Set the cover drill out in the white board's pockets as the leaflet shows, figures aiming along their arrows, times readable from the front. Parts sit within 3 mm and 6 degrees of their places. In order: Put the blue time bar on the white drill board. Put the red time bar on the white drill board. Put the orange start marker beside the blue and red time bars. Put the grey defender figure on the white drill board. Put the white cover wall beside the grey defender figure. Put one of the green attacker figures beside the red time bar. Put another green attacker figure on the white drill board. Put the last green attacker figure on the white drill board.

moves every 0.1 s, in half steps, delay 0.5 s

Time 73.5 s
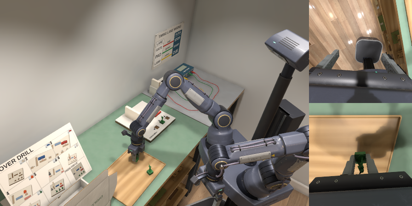C536 R503796518501600499551500586027e543676546 L575728413500600500457500590110e649644415

R545492600502564501500
R543494599502564501500
R544492595503564499500e531488537
R545488593501564498500e533488538
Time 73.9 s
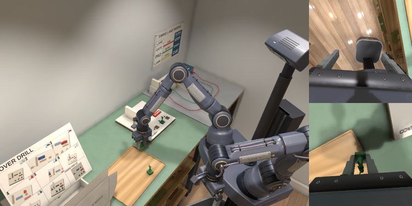C536 R510794540501600498584500555027e550670555 L575728413500600500457500590110e649644415

R547484592500562500500
R546482587502560501500
R541488576502554501500
R535494563500546500500
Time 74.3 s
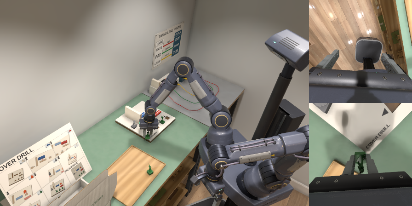C536 R518793559500600499599500517027e557665562 L575728413500600500457500590110e649644415

R527508546500532500500
R518518528500520500500
R510516514500510500500
R504506505
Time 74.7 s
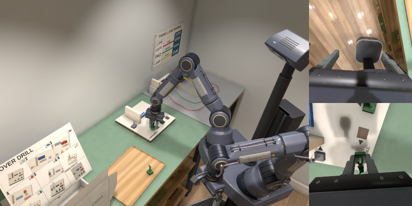C536 R527790578500600500596500471027e564662569 L575728413500600500457500590110e649644415

hold
hold
hold
hold
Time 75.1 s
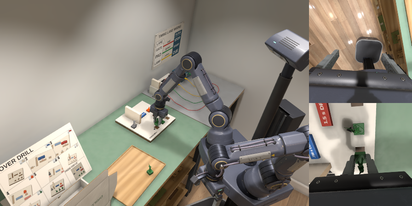C536 R533791590500600500583500444027e565663573 L575728413500600500457500590110e649644415

R502498497
hold
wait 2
R503508499
R503518499
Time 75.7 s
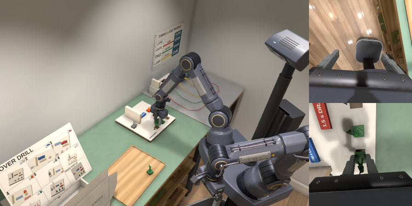C536 R534792591500600500582500442027e565664573 L575728413500600500457500590110e649644415

R500522500
R500520500
R503516499
R503512499
R503508499
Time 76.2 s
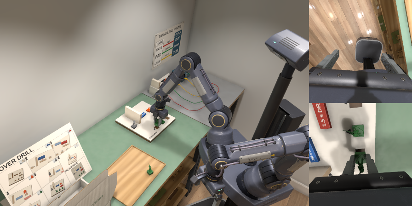C536 R534792591500600500582500442027e565664573 L575728413500600500457500590110e649644415

R503506499
R503504499
hold
hold
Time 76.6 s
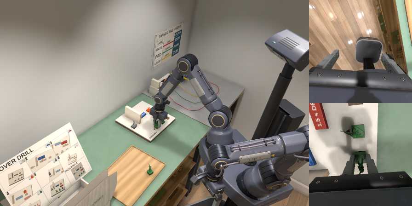C536 R534797591500600500582500442027e562668574 L575728413500600500457500590110e649644415

R500498500500502500517
hold
R503498499500500500500
hold
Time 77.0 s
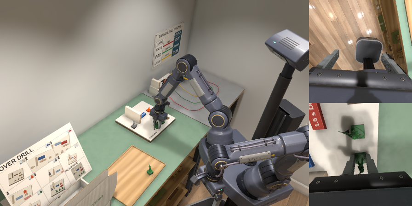C536 R534799591500600500582500442027e561669575 L575728413500600500457500590110e649644415

hold
hold
R501494498
R501472498
R498444496500498500500
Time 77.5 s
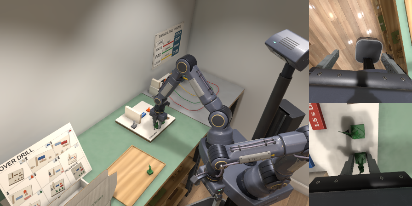C536 R533799591500600500581500442041e561669575 L575728413500600500457500590110e649644415

R490416486500490500500
R480402473500480500500
R465418451503466499500
R455446433503454499500
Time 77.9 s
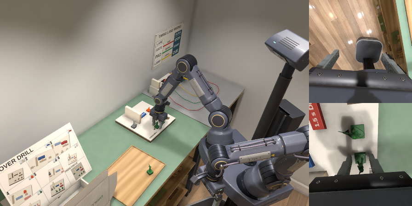C536 R534799591500600500582500442044e561669575 L575728413500600500457500590110e649644415

R452478416501446498500
R459502412501448498500e478508483
R468514401500450500500
R480516399499456502500
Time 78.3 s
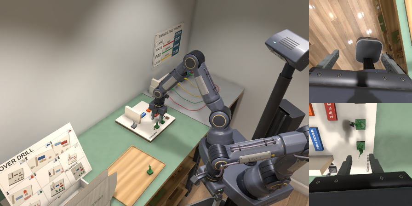C536 R530781587500600500587500450044e569659569 L575728413500600500457500590110e649644415

R489514395497462501500
R494512394497466501500
R495508397498472499500
R493506396500476500500
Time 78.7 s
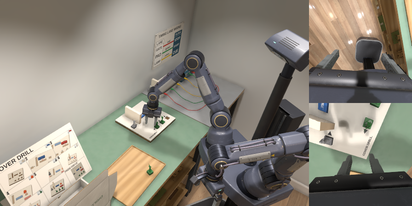C536 R521778570501600502599500485044e568657564 L575728413500600500457500590110e649644415

R493500400500480500500
R495496401500480500500
R499494402499474502500
R507494397499468502500e487506461
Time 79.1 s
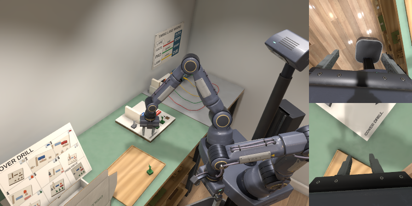C536 R518781548500600500599500513044e563658558 L575728413500600500457500590110e649644415

R520496403500462500500
R529498407500458500500
R533506419498458499500
R532516432498462499500
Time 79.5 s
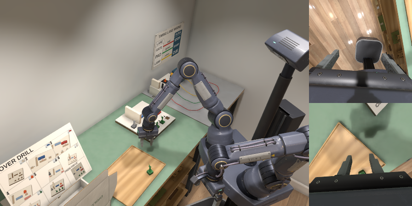C536 R516781527500600501596499528044e558659548 L575728413500600500457500590110e649644415

R524526456498474499500
R513528475499484502500
R506518490
R504506498
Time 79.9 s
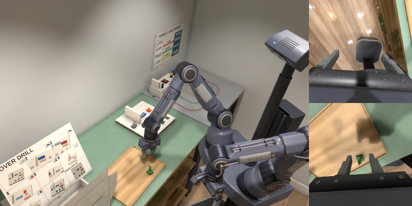C536 R520781507500600501585500553044e556660539 L575728413500600500457500590110e649644415

hold
hold
hold
hold
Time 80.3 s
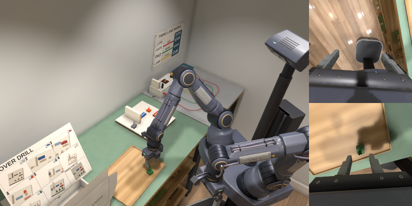C536 R524786499500600500574500567044e554663533 L575728412500600500457500590110e649644415

R501498503
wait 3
R503520499
R503540499
R503558499498498499500
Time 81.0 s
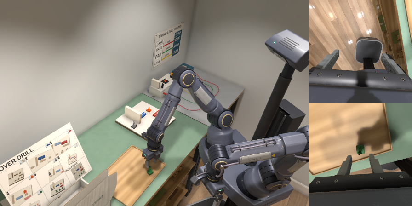C536 R524787499500600500574500567044e553663532 L575728413500600500457500590110e649644415

R500558500
R502552501500500500500
R502536501e480528487
R503518499
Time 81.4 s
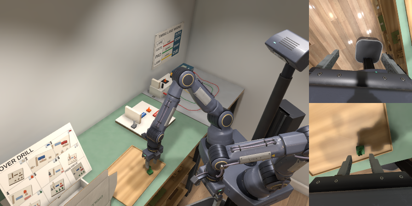C536 R524788499500600500574500567044e553664532 L575728413500600500457500590110e649644415

hold
hold
hold
R502498501500500500460
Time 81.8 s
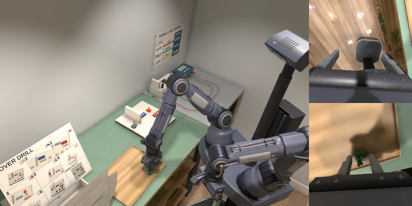C536 R524801499500600500574500568044e546671527 L575728413500600500457500590110e649644415

R502500501500500500460
R502500501500500500460
hold
hold
R502498501500500500471
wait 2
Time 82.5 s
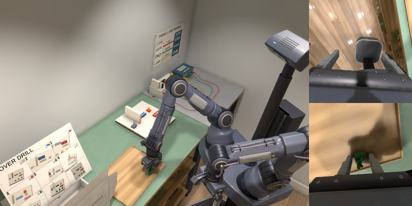C536 R524802499500600500574500568044e545673526 L575728413500600500457500590110e649644415

R501486506
R500464514500498500500
R501452539498494499500
R502456568498492499500
R502468589498492499500
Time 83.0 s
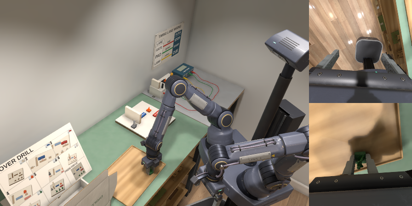C536 R524802499500600500574500568027e545673527 L575728413500600500457500590110e649644415

R502480596498490499500
R504488600499488497500
R506492601501488498500
R509490601500490500500
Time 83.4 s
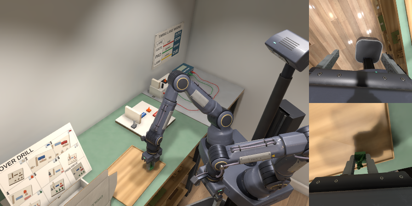C536 R524796502500600500572500569027e548669532 L575728412500600500457500590110e649644415

R513484601502492501500
R518480597502492501500
R519474596502492501500
R522470595502494501500
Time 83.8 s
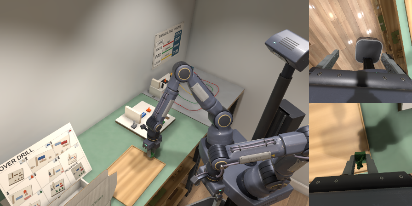C536 R525792524502600499566500575027e553665548 L575728413500600500457500590110e649644415

R525466594502496501500e558478547
R526466593502498501500
R524466592
R523468593
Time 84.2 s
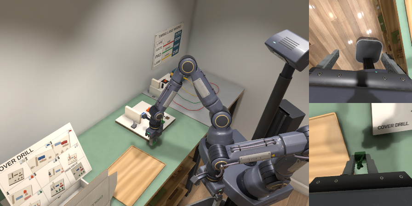C536 R527788545501600499561500579027e560662560 L575728413500600500457500590110e649644415

R524470596500502500500
R527476598
R528482597500502500500
R534490598
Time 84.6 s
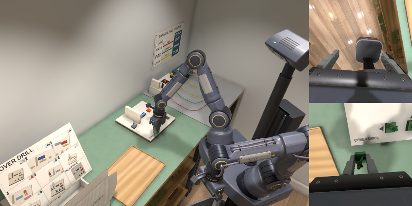C536 R532782564500600500559500581027e572657570 L575728413500600500457500590110e649644415

R539500599
R544512598
R550526596500498500500
R547542582500496500500
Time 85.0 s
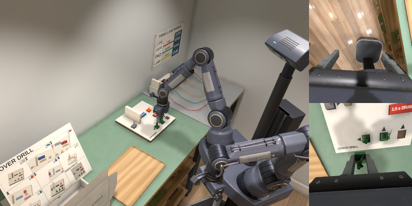C536 R537776584500600499560500580027e581654574 L575728413500600500457500590110e649644415

R542556565502494501500
R530558543
R516550522
R509534508
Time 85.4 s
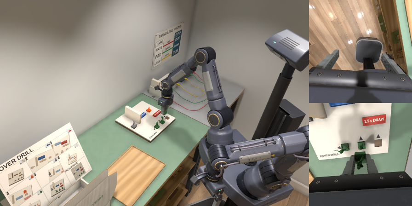C536 R544777605500600499560500580027e584656578 L575728413500600500457500590110e649644415

R503516502
R503502499
hold
hold
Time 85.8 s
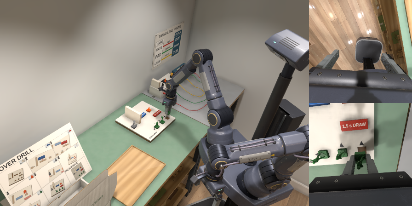C536 R552789617500600499558501582027e583663588 L575728413500600500457500590110e649644415

hold
hold
hold
hold
R504508498500498500500
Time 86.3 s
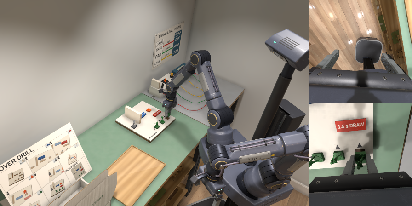C536 R552792618500600500558500581027e581666590 L575728413500600500457500590110e649644415

R505518496
R505522496
R502520497e497516512
R501518498
R502514501
R502510501
R503506499
R501502498
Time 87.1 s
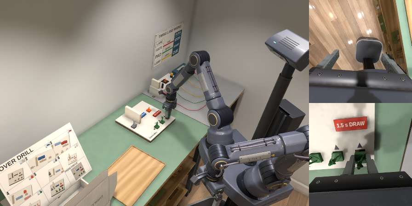C536 R552795617500600500557500582027e580668591 L575728413500600500457500590110e649644415

hold
hold
hold
R503498499500500500517
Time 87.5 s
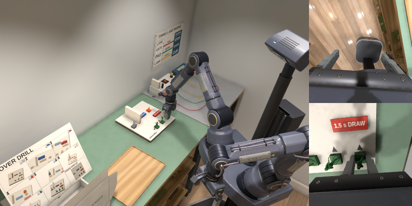C536 R552799617500600500557500582027e580671593 L575728413500600500457500590110e649644415

hold
hold
hold
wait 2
R503484499
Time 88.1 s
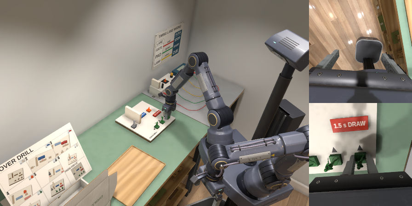C536 R552799617500600500557500582027e579671593 L575728413500600500457500590110e649644415

R503460499
R507430497
R512404496
R527390496
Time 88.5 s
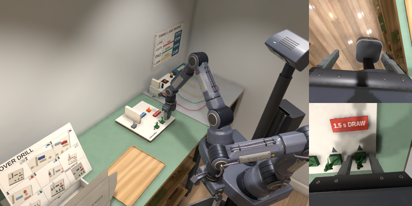C536 R552799617500600500557500582044e579671593 L575728413500600500457500590110e649644415

R545392493502502501500
R551406480
R543428466500500500500
R530446460498498499500
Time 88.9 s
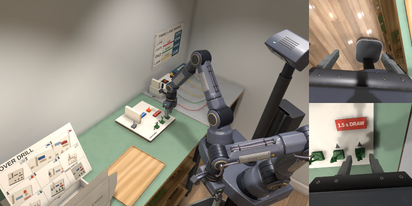C536 R553789617500600500557500582044e582666590 L575728413500600500457500590110e649644415

R522462466
R514476478
hold
R502496497
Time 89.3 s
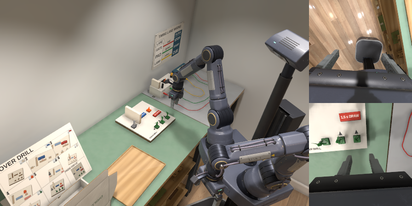C536 R561769614499600501558499581044e593652577 L575728413500600500457500590110e649644415

hold
hold
R502500501
hold
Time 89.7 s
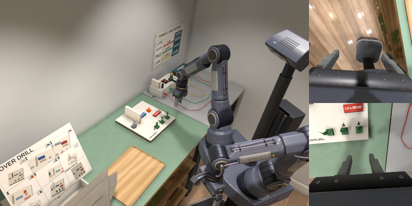C536 R565762608500600501557500582044e598646567 L575728413500600500457500590110e649644415

hold
hold
hold
hold
hold
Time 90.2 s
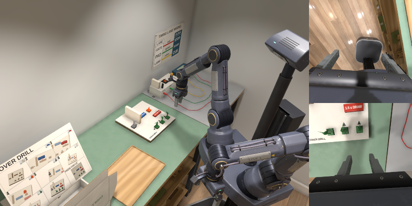C536 R564762608500600500557500582044e598646567 L575728413500600500457500590110e649644415

hold
hold
R503498499
hold
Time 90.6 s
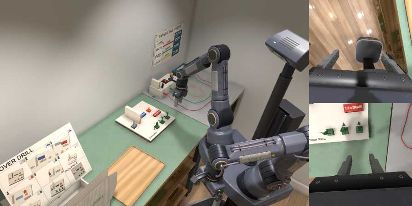C536 R564762608500600500557500582044e598646567 L575728413500600500457500590110e649644415

hold
hold
hold
hold
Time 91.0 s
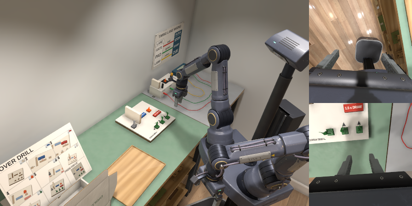C536 R564762608500600500557500582044e598646567 L575728413500600500457500590110e649644415

done
